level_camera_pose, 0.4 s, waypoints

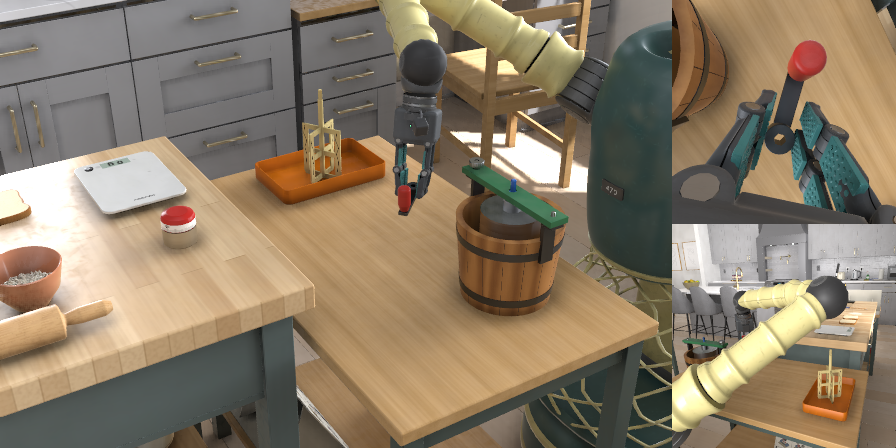R 125 824 1554, -9 96 -25, -95 -1 32, 27. Camera 1010, -1 50 86, 100 2 0
R531706638491596475405499532027

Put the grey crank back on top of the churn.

R553683627506596473402502483018
